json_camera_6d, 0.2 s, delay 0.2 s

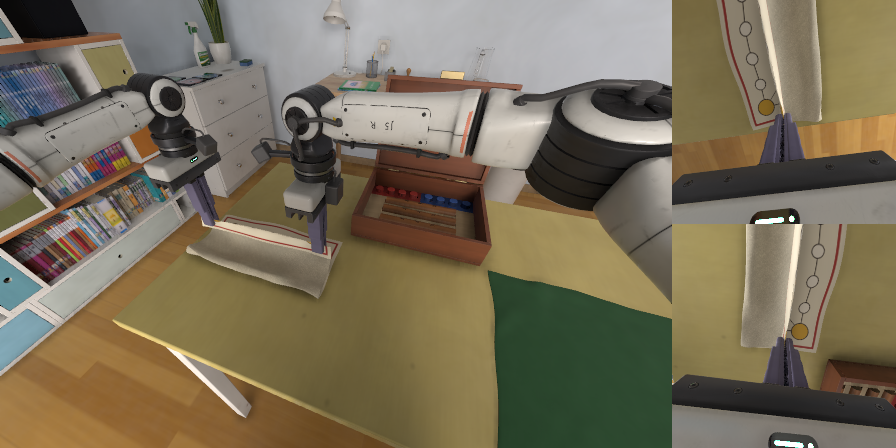R -35 43 515, 0 75 66, 34 -62 70, 3. L -287 -13 578, 0 75 67, -34 63 -70, 3. Base. Head 0 42. Camera 431, 0 -74 -67
{"right": {"position": [-0.035, 0.043, 0.515], "rotation": [-0.939, -0.228, 0.256, 0.343, -0.624, 0.702], "gripper": 0.003}, "left": {"position": [-0.287, -0.013, 0.578], "rotation": [0.941, 0.224, -0.254, -0.339, 0.626, -0.702], "gripper": 0.003}, "base": [0.000, 0.000, 0.000], "head": [-0.001, 0.731]}

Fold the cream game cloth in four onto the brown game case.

{"right": {"position": [-0.032, 0.043, 0.523], "rotation": [-0.940, -0.228, 0.256, 0.342, -0.626, 0.701], "gripper": 0.000}, "left": {"position": [-0.285, -0.012, 0.587], "rotation": [0.941, 0.226, -0.252, -0.339, 0.629, -0.700], "gripper": 0.001}, "base": [0.000, 0.000, 0.000], "head": [-0.001, 0.731]}
